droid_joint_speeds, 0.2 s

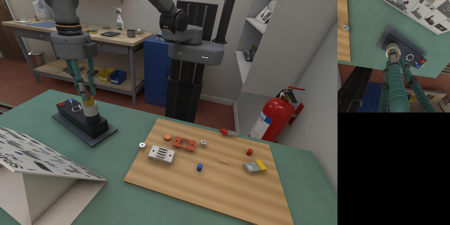R joints 23 5 45 77 -19 68 -105, 599 -270 197, 1 0 -100, 85 -53 1, 32. Torso joints 888. Base. Camera 1008 124 507, -78 -16 -60, -26 96 8

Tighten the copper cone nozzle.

[0.00, -0.01, 0.00, -0.01, -0.01, 0.02, -1.80, 0.88, -0.003, 0.000, 0.000, 0.00]
